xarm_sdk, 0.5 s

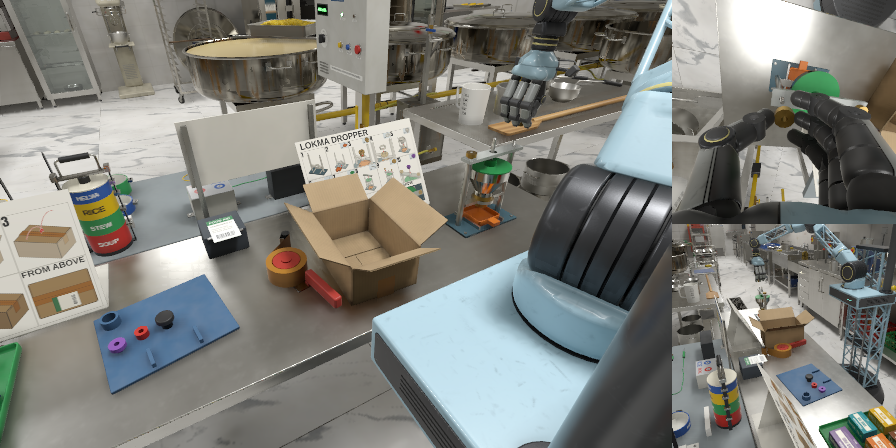R 601 -540 1120, -1 9 -100, -13 99 10, 25, tips 0 -25 176, 30 17 176, 0 23 178, -30 16 176. Camera -86 406 1470, 74 -37 -56, -46 -89 -3
arm.set_servo_cartesian([600.9, -540.1, 1120.0, 174.5, -0.1, -172.4])
arm.set_gripper_position(137)
arm.move_thumb(0.0, -24.5, 175.8)
arm.move_index(30.3, 16.8, 176.2)
arm.move_middle(0.0, 23.3, 178.1)
arm.move_ring(-30.3, 16.1, 176.3)

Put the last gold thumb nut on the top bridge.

arm.set_servo_cartesian([600.6, -539.9, 1111.7, 175.1, -0.2, -172.6])
arm.set_gripper_position(53)
arm.move_thumb(0.0, -18.3, 174.1)
arm.move_index(30.3, 16.7, 176.3)
arm.move_middle(0.0, 12.6, 174.8)
arm.move_ring(-30.3, 16.0, 176.4)
